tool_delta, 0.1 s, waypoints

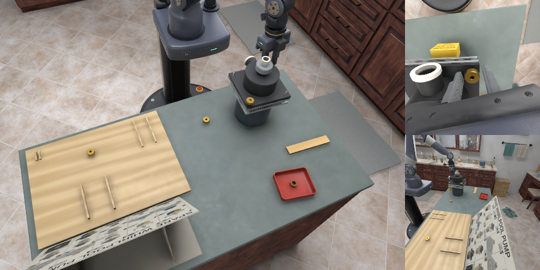R 265 747 810, 6 99 -9, 83 0 56, 38. Base. Camera 1782, 3 83 55, 100 -3 0

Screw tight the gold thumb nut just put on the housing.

R500500499500504500500 B500500501
